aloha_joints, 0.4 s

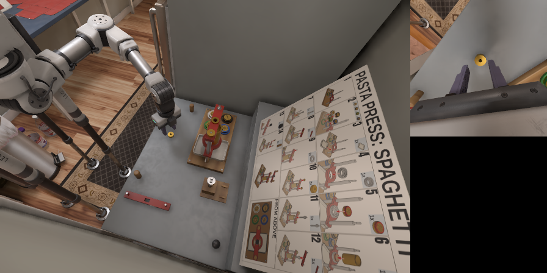R joints -89 93 100 125 93 80 -4, 588 182 55, 0 0 -100, 52 85 0, 39. Torso joints 609. Camera 834 -251 753, -10 54 -84, 96 27 6
[-1.556, 1.621, 1.743, 2.177, 1.626, 1.404, -0.071, 0.36, 0.609]

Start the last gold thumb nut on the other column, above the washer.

[-1.545, 1.592, 1.798, 2.152, 1.678, 1.374, -0.056, 0.36, 0.609]
